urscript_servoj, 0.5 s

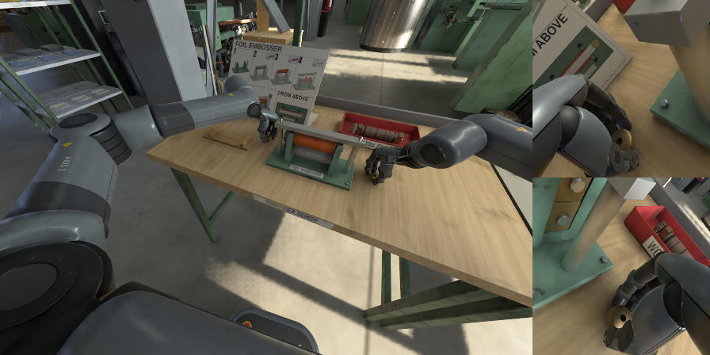R joints 65 79 -61 103 -104 55 -150, 585 -197 18, 0 -1 -100, 97 24 0, 24, tips 17 25 123, 25 65 125, 6 67 125, -14 60 121. L joints 71 62 -67 91 80 -51 15, 696 174 19, 0 0 -100, -85 53 0, 24, tips 17 -25 124, 25 -64 125, 6 -67 125, -14 -60 121. Torso joints 528. Base. Camera 127 22 423, 65 19 -73, 27 -96 0
servoj([1.1286, 1.3859, -1.0680, 1.7976, -1.8130, 0.9586, -2.6264]) # right
rq_move(190) # right
set_thumb([0.017, 0.025, 0.123]) # right
set_index([0.025, 0.065, 0.125]) # right
set_middle([0.006, 0.067, 0.125]) # right
set_ring([-0.014, 0.060, 0.121]) # right
servoj([1.2386, 1.0782, -1.1709, 1.5902, 1.4036, -0.8956, 0.2604]) # left
rq_move(190) # left
set_thumb([0.017, -0.025, 0.124]) # left
set_index([0.025, -0.064, 0.125]) # left
set_middle([0.006, -0.067, 0.125]) # left
set_ring([-0.014, -0.060, 0.121]) # left
set_torso([0.528])
set_base([0.000, 0.000, 0.0000])

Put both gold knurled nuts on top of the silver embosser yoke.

servoj([1.1372, 1.3958, -1.0088, 1.7929, -1.7673, 1.0152, -2.6660]) # right
rq_move(230) # right
set_thumb([0.018, 0.035, 0.121]) # right
set_index([0.024, 0.059, 0.123]) # right
set_middle([0.006, 0.061, 0.123]) # right
set_ring([-0.014, 0.059, 0.121]) # right
servoj([1.2916, 1.0991, -1.1620, 1.5977, 1.4493, -0.9413, 0.2559]) # left
rq_move(230) # left
set_thumb([0.018, -0.034, 0.122]) # left
set_index([0.025, -0.059, 0.123]) # left
set_middle([0.006, -0.062, 0.124]) # left
set_base([0.000, 0.000, -0.0004])
